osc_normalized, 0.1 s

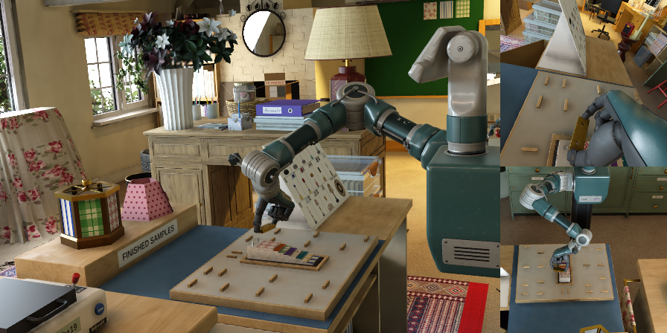R 561 -182 106, 34 -9 -94, -32 -95 -2, 35, tips 15 12 125, 15 79 125, 7 45 63, -10 41 57, -22 41 51. Camera -43 1227 597, 40 -89 -21, -91 -40 -6

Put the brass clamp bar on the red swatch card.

[-0.007, 0.044, -0.010, 0.005, 0.000, 0.094, 0.59, 0.000, 0.000, 0.000, 0.000, 0.000, 0.000, 0.000, 0.000, 0.000, 0.000, 0.000, 0.000, 0.000, 0.000, 0.000]
